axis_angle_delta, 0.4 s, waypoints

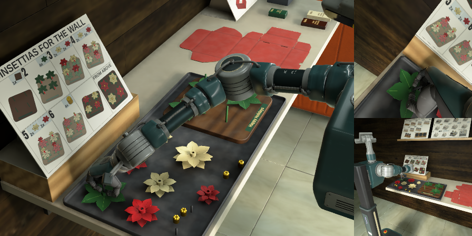R 650 83 5, 1 -1 -100, 100 0 1, 6, tips 18 31 106, 18 60 107, 7 44 72, -10 40 63, -21 39 57. Base. Camera 32 806 955, 38 -71 -60, -88 -47 -1

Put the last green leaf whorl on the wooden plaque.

position: 0.1 0.0 2.0; rotation: -0.53 0.83 0.18 0.2; gripper: 0.0; thumb: 0.0 0.6 -0.2; index: 0.1 -0.8 -0.3; middle: 0.0 0.0 -0.5; ring: 0.0 0.0 -0.5; little: 0.1 0.1 -0.4
base: 0.0 0.0 0.1
